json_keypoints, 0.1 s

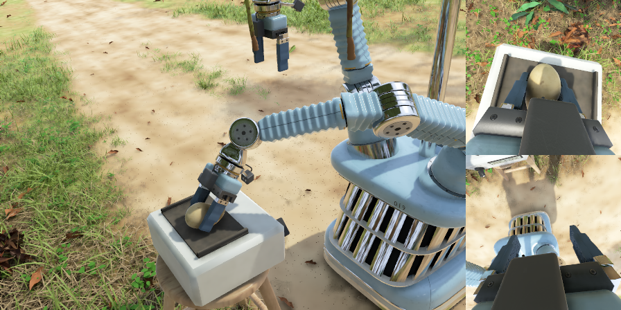R 425 -203 839, 0 0 -100, 0 -100 0, 94. L 775 -32 594, 67 0 -74, 0 -100 0, 54. Camera 1061 666 1192, -42 -75 -51, -84 54 -10
{"right": {"points": [424.8, -203.5, 959.3, 424.7, -146.4, 839.3, 424.7, -260.4, 839.3]}, "left": {"points": [695.2, -31.8, 683.8, 775.4, -68.9, 594.5, 775.1, 5.5, 594.4]}}

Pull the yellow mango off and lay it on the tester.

{"right": {"points": [424.7, -203.4, 959.3, 424.7, -146.4, 839.3, 424.7, -260.4, 839.3]}, "left": {"points": [695.0, -32.3, 683.0, 775.3, -89.1, 593.7, 774.9, 24.9, 593.6]}}
